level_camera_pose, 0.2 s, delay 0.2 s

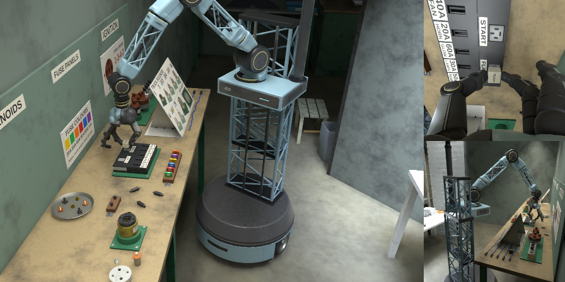R -365 922 1517, 0 100 0, -100 0 10, 21, tips 0 -24 175, 30 95 177, 0 21 177, -30 95 177. Camera 1003, 1 52 86, 100 -2 0
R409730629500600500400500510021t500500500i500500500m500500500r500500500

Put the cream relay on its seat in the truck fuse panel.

R409734629500600500400500510006t500521492i500501499m500467485r500501499
